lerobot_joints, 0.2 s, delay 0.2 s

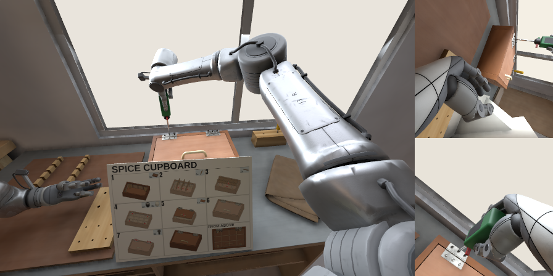R joints 105 42 -105 71 83 -55 69, 861 -172 275, 1 4 -100, 98 -20 1, 36, tips 15 27 134, 26 79 135, 7 79 135, -11 46 60. L joints 39 38 -18 72 124 -83 62, 647 160 136, -46 -82 33, -48 54 69, 24, tips 15 -30 134, 26 -70 135, 6 -70 136, -11 -44 71. Torso joints 677. Base. Head -26 35. Camera 136 -38 593, 73 -36 -58, -44 -90 0
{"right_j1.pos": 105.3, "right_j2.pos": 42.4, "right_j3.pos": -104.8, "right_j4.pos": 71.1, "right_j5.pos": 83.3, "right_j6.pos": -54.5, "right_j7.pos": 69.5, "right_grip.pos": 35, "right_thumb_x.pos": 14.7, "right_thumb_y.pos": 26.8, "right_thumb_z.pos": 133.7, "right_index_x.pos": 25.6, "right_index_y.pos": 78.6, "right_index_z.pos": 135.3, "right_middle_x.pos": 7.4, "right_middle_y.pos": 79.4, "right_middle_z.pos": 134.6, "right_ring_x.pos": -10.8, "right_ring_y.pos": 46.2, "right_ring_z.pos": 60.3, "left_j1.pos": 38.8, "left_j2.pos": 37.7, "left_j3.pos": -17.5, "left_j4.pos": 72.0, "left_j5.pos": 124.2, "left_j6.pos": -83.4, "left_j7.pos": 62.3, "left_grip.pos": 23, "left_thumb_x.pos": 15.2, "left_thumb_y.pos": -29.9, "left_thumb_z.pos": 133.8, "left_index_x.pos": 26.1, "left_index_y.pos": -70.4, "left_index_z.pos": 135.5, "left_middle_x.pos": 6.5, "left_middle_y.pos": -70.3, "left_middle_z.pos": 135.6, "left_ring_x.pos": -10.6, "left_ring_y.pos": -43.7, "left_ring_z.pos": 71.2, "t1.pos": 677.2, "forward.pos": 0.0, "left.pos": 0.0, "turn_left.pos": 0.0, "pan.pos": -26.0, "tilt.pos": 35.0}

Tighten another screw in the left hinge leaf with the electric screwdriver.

{"right_j1.pos": 104.6, "right_j2.pos": 42.1, "right_j3.pos": -104.9, "right_j4.pos": 70.7, "right_j5.pos": 83.0, "right_j6.pos": -54.2, "right_j7.pos": 69.6, "right_grip.pos": 20, "right_thumb_x.pos": 21.7, "right_thumb_y.pos": 56.8, "right_thumb_z.pos": 123.7, "right_index_x.pos": 23.7, "right_index_y.pos": 62.4, "right_index_z.pos": 131.3, "right_middle_x.pos": 6.7, "right_middle_y.pos": 65.0, "right_middle_z.pos": 130.9, "right_ring_x.pos": -10.7, "right_ring_y.pos": 45.4, "right_ring_z.pos": 60.8, "left_j1.pos": 38.9, "left_j2.pos": 37.5, "left_j3.pos": -17.6, "left_j4.pos": 71.5, "left_j5.pos": 124.1, "left_j6.pos": -83.5, "left_j7.pos": 62.2, "left_grip.pos": 23, "left_thumb_x.pos": 14.9, "left_thumb_y.pos": -30.1, "left_thumb_z.pos": 133.8, "left_index_x.pos": 26.1, "left_index_y.pos": -70.4, "left_index_z.pos": 135.5, "left_middle_x.pos": 6.4, "left_middle_y.pos": -70.3, "left_middle_z.pos": 135.6, "left_ring_x.pos": -10.6, "left_ring_y.pos": -43.7, "left_ring_z.pos": 71.3, "t1.pos": 676.9, "forward.pos": 0.0, "left.pos": 0.0, "turn_left.pos": 0.0, "pan.pos": -26.1, "tilt.pos": 35.0}
